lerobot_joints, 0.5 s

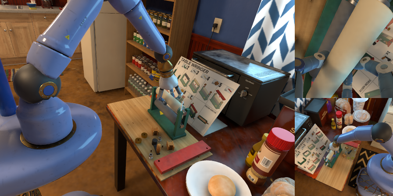R joints -26 36 -20 106 23 21 -9, 593 80 154, 34 1 -94, 94 0 34, 36, tips 0 -36 147, 13 16 142, -13 16 142. Torso joints 558. Base. Camera 101 -522 606, 44 74 -51, 88 -46 9
{"j1.pos": -25.7, "j2.pos": 35.8, "j3.pos": -20.2, "j4.pos": 106.2, "j5.pos": 23.2, "j6.pos": 21.1, "j7.pos": -9.1, "grip.pos": 25, "thumb_x.pos": 0.0, "thumb_y.pos": -36.3, "thumb_z.pos": 147.2, "index_x.pos": 13.1, "index_y.pos": 16.1, "index_z.pos": 142.4, "middle_x.pos": -13.0, "middle_y.pos": 16.1, "middle_z.pos": 142.5, "t1.pos": 557.9, "forward.pos": 0.0, "left.pos": 0.0, "turn_left.pos": 0.0}

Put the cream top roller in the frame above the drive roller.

{"j1.pos": -23.5, "j2.pos": 38.6, "j3.pos": -17.5, "j4.pos": 106.6, "j5.pos": 24.4, "j6.pos": 17.6, "j7.pos": -10.5, "grip.pos": 15, "thumb_x.pos": 0.0, "thumb_y.pos": -19.9, "thumb_z.pos": 142.2, "index_x.pos": 14.7, "index_y.pos": 8.2, "index_z.pos": 141.4, "middle_x.pos": -14.6, "middle_y.pos": 8.2, "middle_z.pos": 141.5, "t1.pos": 558.1, "forward.pos": 0.2, "left.pos": -0.2, "turn_left.pos": 0.0}
